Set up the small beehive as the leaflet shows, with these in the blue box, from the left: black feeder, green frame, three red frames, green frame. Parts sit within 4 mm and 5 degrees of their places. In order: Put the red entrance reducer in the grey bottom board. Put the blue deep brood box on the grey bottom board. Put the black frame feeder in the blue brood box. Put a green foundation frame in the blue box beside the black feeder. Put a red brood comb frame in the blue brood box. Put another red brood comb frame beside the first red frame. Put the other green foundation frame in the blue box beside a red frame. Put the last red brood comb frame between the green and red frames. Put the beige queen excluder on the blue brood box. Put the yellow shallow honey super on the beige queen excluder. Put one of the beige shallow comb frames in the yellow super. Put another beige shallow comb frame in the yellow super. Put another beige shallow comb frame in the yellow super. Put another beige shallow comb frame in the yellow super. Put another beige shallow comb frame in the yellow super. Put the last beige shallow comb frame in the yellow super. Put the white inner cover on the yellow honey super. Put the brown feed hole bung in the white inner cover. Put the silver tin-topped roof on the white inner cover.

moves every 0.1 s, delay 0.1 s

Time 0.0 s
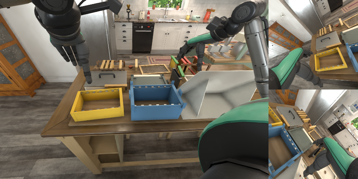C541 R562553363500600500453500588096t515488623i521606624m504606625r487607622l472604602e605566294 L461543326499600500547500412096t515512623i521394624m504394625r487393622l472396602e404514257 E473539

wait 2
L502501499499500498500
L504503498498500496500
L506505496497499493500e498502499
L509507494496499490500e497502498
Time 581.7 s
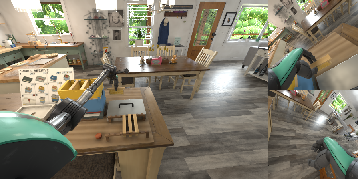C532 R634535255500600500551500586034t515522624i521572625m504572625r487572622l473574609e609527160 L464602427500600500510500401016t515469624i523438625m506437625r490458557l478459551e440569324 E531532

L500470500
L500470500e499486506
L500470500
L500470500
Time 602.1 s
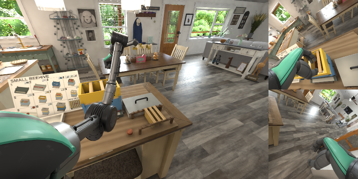C532 R634535255500600500551500586034t515522624i521572625m504572625r487572622l473574609e609527161 L474561401500600501554500416025t515473624i524433625m506434625r490460566l479461560e471573321 E531532

L523499494500518499500
L524501494500518500500
L524504494500518500500
L524507494500518500500
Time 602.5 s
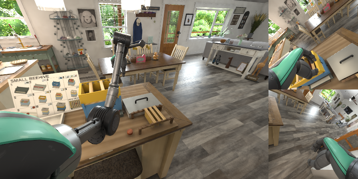C532 R634535255500600500551500586034t515522624i521572625m504572625r487572622l473574609e609527161 L485562398501600501530500405025t515473624i524433625m506434625r490460566l479461560e473575319 E531532

L524511494500518499500e499509494
L524515495500518499500e489511495
L523520495500518500500e486512495
L523524494500518500500e491514491
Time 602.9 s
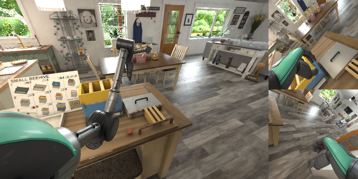C532 R634535255500600500551500586034t515522624i521572625m504572625r487572622l473574609e609527161 L495569396500600500503500400025t515473624i524433625m506434625r490460566l479461560e470580317 E531532

L523526494500518499500e493515490
L525525494500518499500e489513493
L524525494500518499500e490511493
L523526494500519499500
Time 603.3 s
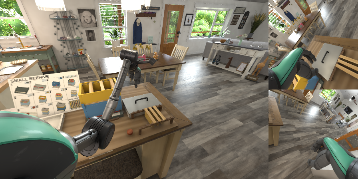C532 R634535255500600500551500586034t515522624i521572625m504572625r487572622l473574609e609527161 L506580393500600500475500403025t515473624i524433625m506434625r490460566l479461560e466585314 E531532

L523526494500519499500
L524526494500518500500
L524526494501518500500
L524526494501518499500
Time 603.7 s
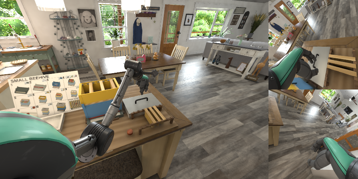C532 R634535255500600500551500586034t515522624i521572625m504572625r487572622l473574609e609527160 L517591391500600500449500414025t515473624i524433625m506434625r490460566l479461560e467589310 E531532

L524526495500518499500
L524525495500518499500e493500502
L524525494500518499500e493499503
L522525494500518500500
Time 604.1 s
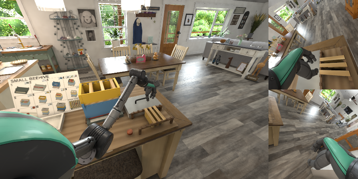C532 R634535255500600500551500586034t515522624i521572625m504572625r487572622l473574609e608527160 L527603388501600500428500431025t515473624i524433625m506434625r490460566l479461560e465590310 E531532

L523525494501518500500
L524525494501518499500
L523523494500517499500
L519520495500514499500e505494505
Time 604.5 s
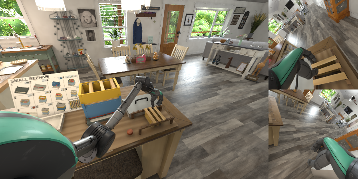C532 R634535255500600500551500586034t515522624i521572625m504572625r487572622l473574609e609527161 L537614386500600500412500453025t515473624i524433625m506434625r490460566l479461560e469588311 E531532

L514515497500510499500e501494506
L508510498500507500500e500495505
L504504499
hold
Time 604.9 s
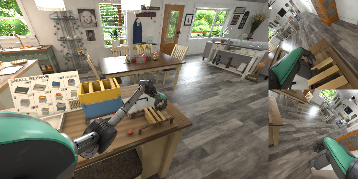C532 R634535255500600500551500586034t515522624i521572625m504572625r487572622l473574609e609527160 L542618385500600500407500463025t515473624i524433625m506434625r490460566l479461560e469586313 E531532

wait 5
L499500500
hold
hold
hold
L500506501501501500500
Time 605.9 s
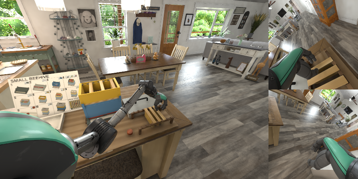C532 R634535255500600500551500586034t515522624i521572625m504572625r487572622l473574609e609527161 L542619385501600500407500463025t515473624i524433625m506434625r490460566l479461560e469586312 E531532

L501513501501501501500
L501515500
L501512500501500500500
L500511500501500500500
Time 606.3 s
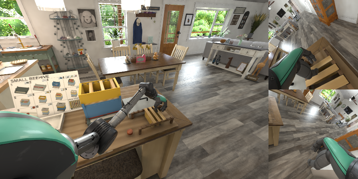C532 R634535255500600500551500586034t515522624i521572625m504572625r487572622l473574609e609527160 L542624385500600501407500464025t515473624i524433625m506434625r490460566l479461560e469587312 E531532

L500508500
L500504500
hold
hold
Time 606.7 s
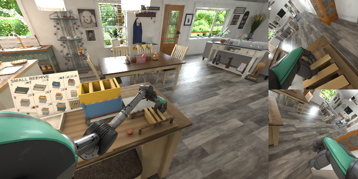C532 R634535255500600500551500586034t515522624i521572625m504572625r487572622l473574609e609527161 L542626385500600501407500464024t515473624i524433625m506434625r490460566l479461560e469587311 E531532

L499501499i500503500m500502500
L498501499i500505500m500504500
Li500505500m500504500
L498500500t501501500i500501500m500499500
L498500499t501496499i500501499m500500499r500500499l500500499
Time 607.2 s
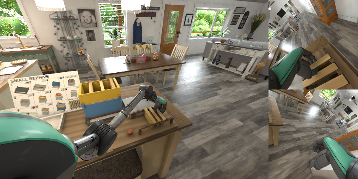C532 R634535255500600500551500586034t515522624i521572625m504572625r487572622l473574609e608527161 L542626385500600501407500464018t514471624i524438626m506437625r490460566l479461560e469587311 E531532

L498500499t501493499i499503499m500502499r500500497l501500497
Lt501494499
L499500500i499504499r500500497
Lt501494499i500505499m500504499r500500497l501500497
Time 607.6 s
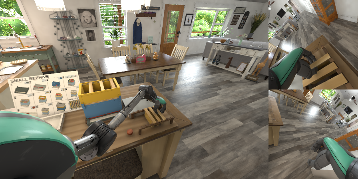C532 R634535255500600500551500586034t515522624i521572625m504572625r487572622l473574609e609527161 L541626385500600501407500464016t515468624i523437625m507437625r490460563l479461557e469588311 E531532

hold
Lr500500497
Lr500500497l500500498
hold
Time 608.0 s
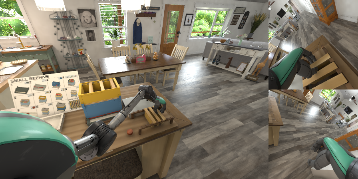C532 R634535255500600500551500586034t515522624i521572625m504572625r487572622l473574609e609527161 L541626385500600501407500464016t515468624i524437626m507437625r491460560l480461554e469588311 E531532

Lr499499497l500500498
L500499500
L500491500
L500482500r500499499l500499499
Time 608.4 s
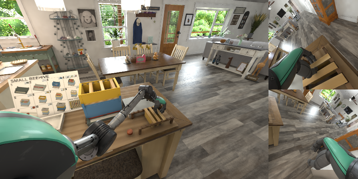C532 R634535255500600500551500586034t515522624i521572625m504572625r487572622l473574609e609527160 L541625385499600501407500464016t515469624i524438626m507437625r490460558l479461552e468587311 E531532

L499474500
L500471499
L500471500t501493498r500499499l500499499
L499472500
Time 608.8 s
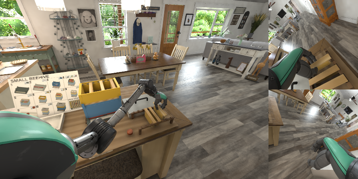C532 R634535255500600500551500586034t515522624i521572625m504572625r487572622l473574609e609527161 L541614385500600502407500464016t515469624i524438626m507437625r490459557l479460552e468585313 E531532

L498472501
L496471501r499498499l500499500
L493472502
L488472503
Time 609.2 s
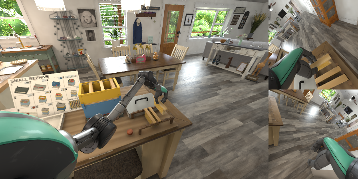C532 R634535255500600500551500586034t515522624i521572625m504572625r487572622l473574609e609527161 L539602385500600502407500464016t515469624i524438626m507437625r490457556l478458551e468582316 E531532

L479469506
L471467508
L466466509
L463466510
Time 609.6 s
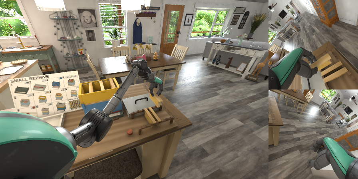C532 R634535255500600500551500586034t515522624i521572625m504572625r487572622l473574609e609527161 L528588388500600502407500464016t515469624i524438626m507437625r489457556l478458551e463578320 E531532

L463466511
L463466510
L463467510
L463467510
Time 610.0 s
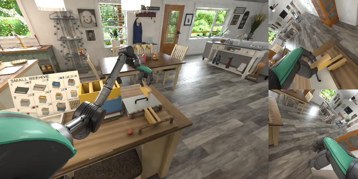C532 R634535255500600500551500586034t515522624i521572625m504572625r487572622l473574609e609527160 L511573392500600502407500464016t515469624i524438626m507437625r489457556l478458551e457572324 E531532

L461470511
L458474512
L456483512
L453492513
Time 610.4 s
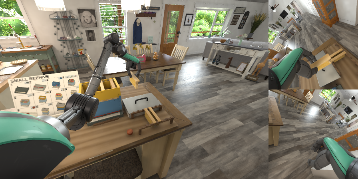C532 R634535255500600500551500586034t515522624i521572625m504572625r487572622l473574609e609527161 L493562397500600501407500464016t515469624i524438626m507437625r489457556l478458551e450564328 E531532

L452501513
L451505514
L451507514
L452506513500501501500
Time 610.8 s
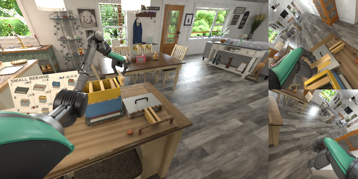C532 R634535255500600500551500586034t515522624i521572625m504572625r487572622l473574609e609527160 L472564403500600501407500464016t515469624i524438626m507437625r489457556l478458551e441560328 E531532

L456506512
L461505511
L471503508
L482501505
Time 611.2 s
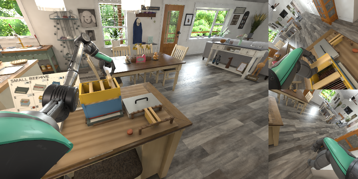C532 R634535255500600500551500586034t515522624i521572625m504572625r487572622l473574609e609527160 L455566407500600501406500465016t515469624i524438626m507437625r489457556l478458551e435555328 E531532

L492501502
hold
hold
hold
hold
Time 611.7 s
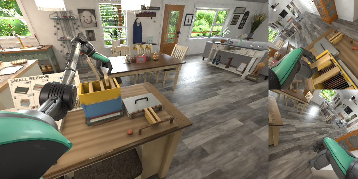C532 R634535255500600500551500586034t515522624i521572625m504572625r487572622l473574609e609527160 L453567408499600501406500465016t515469624i524438626m507437625r489457556l478458551e434554328 E531532

L501505501500498500500
L501512502500497499500
L501520502
L500526501
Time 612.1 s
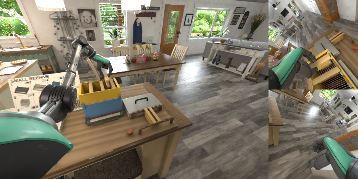C532 R634535255500600500551500586034t515522624i521572625m504572625r487572622l473574609e609527161 L454572409500600501408500462016t515469624i524438626m507437625r489457556l478458551e434557327 E531532

L500526500
L500521500
L500516500
L500511500
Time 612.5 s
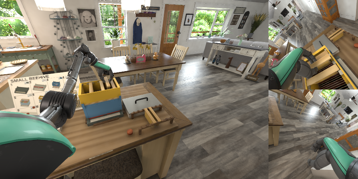C532 R634535255500600500551500586034t515522624i521572625m504572625r487572622l473574609e609527160 L454581409500600501407500462016t515469624i524438626m507437625r489457556l478458551e433562325 E531532

L500505500
hold
hold
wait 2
L500501499
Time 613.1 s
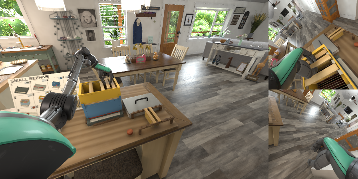C532 R634535255500600500551500586034t515522624i521572625m504572625r487572622l473574609e609527160 L454583409500600501407500462016t515469624i524438626m507437625r489457556l478458551e433563325 E531532

L500502499
hold
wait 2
Lt501496499i499502499m500502499
Lt499500500i500501500m500501500
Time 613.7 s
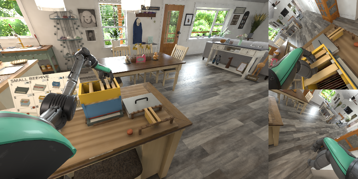C532 R634535255500600500551500586034t515522624i521572625m504572625r487572622l473574609e609527160 L454583409500600501407500462016t515469624i524438626m507437625r489457556l478458551e433563325 E531532

Lt500501500i500499500m500499500
Lt500502500i500498500m500498500
Lt500502500i500497500m500497500
hold
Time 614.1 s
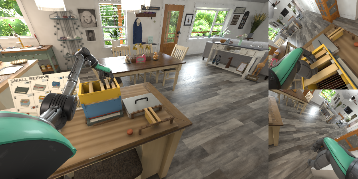C532 R634535255500600500551500586034t515522624i521572625m504572625r487572622l473574609e609527160 L454583409500600501407500462020t515471624i524436625m507436625r489457556l478458551e433563325 E531532

Li500497500m500498500r500502504l501502503
Lr500501503l500501503
Ll501503503
Lt501501500r500500502l501502503
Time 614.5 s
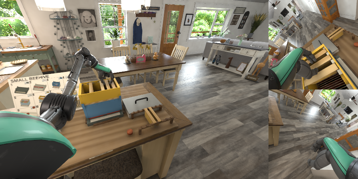C532 R634535255500600500551500586034t515522624i521572625m504572625r487572622l473574609e609527161 L454583409500600501407500462023t514472624i524433625m507434625r490458559l478460554e433563325 E531532

hold
L500499500r500500502
Lr500500502l500499501
L500498500
L500493499r500500502l500500501
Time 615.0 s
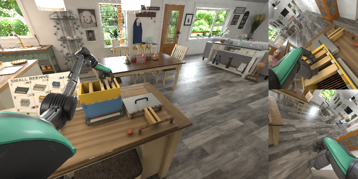C532 R634535255500600500551500586034t515522624i521572625m504572625r487572622l473574609e609527161 L454583409500600501407500462024t515473624i524433625m507434625r490458562l479461556e433563325 E531532

L500484499r500500502l500500502
L500480500r500500502
L500481500l501500502
L500488499r500501501
